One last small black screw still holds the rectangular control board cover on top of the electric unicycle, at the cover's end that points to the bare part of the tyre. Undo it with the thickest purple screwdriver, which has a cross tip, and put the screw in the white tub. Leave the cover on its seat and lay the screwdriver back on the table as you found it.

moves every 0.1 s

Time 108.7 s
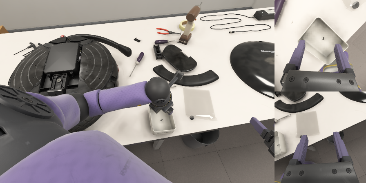C557 R586589284514553584599500483050e565579192 L525616311527593524566500425065e458580288

L497476522510500488500
L496480524512500486500
L495481526513500486500
L495480525512500486500
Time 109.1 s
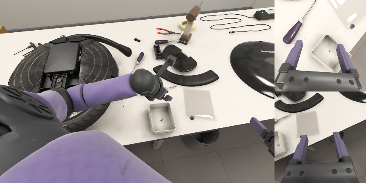C557 R586589284514553584599500483050e566579192 L523607322545580540566500425068e449577289

L496481523511500487500
L496483520511500488500
L497487515508500491500
L498492509505500494500
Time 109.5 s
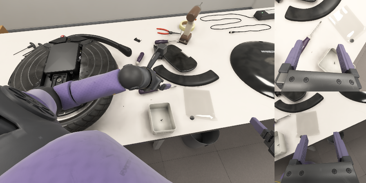C557 R586589284514553584599500483050e566579192 L522601330557566549566500425068e442574289

L499495505503500497500
hold
hold
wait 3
L500500498
